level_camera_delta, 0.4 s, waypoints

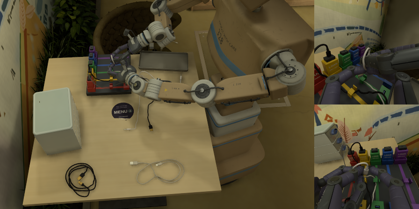R -187 988 946, -84 49 -23, -13 23 96, 13, tips 0 -15 146, 0 14 147. L -187 1006 934, -58 21 78, 77 -15 62, 0, tips 0 8 130, 0 -7 131. Base. Camera 1124, 1 82 57, 100 -1 0

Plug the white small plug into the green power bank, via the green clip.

R500499499500500500501t500500500i500500500 L500500500500500500501t500490494i500516489 B500500500
